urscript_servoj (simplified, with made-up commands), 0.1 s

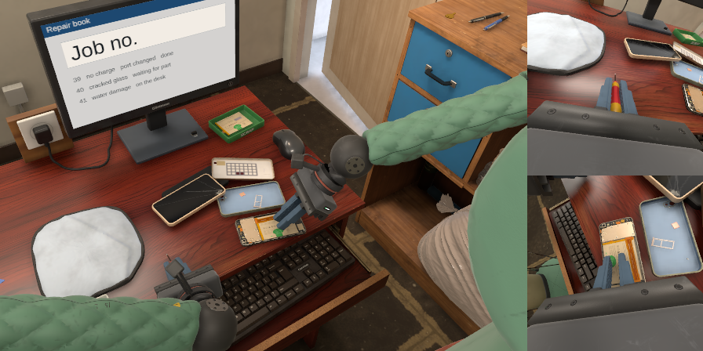R joints 79 64 -112 121 87 -26 -27, 608 -192 31, 16 65 -74, 97 -25 0, 13. L joints 76 32 -126 126 -12 -91 -62, 624 55 20, 92 -6 -39, -7 -100 0, 13. Torso joints 669. Base. Camera 95 211 824, 58 -40 -71, -53 -85 4
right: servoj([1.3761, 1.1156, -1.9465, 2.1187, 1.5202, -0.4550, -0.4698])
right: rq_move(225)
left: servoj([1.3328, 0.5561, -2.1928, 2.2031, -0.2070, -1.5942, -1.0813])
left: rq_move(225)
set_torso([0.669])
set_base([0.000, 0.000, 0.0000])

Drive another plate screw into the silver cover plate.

left: rq_move(255)
set_base([0.000, 0.000, -0.0006])
